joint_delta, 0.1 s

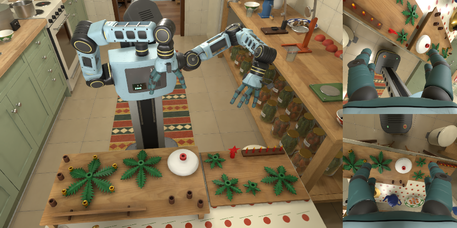R joints 155 1 -112 77 -24 94 154, 344 50 406, 0 0 -100, 0 100 0, 112, tips 19 -66 131, 19 66 131, -19 66 131, -19 -66 131. L joints 37 113 -25 111 -47 76 -58, 393 382 278, 26 -40 -88, 34 -81 47, 112, tips 19 66 131, 19 -66 131, -19 -66 131, -19 66 131. Torso joints 599. Base. Camera 1089 -117 948, -72 18 -67, 26 97 -2

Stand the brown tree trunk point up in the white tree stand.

R500500500499500501500500 L515389465514588311738500 B500500500
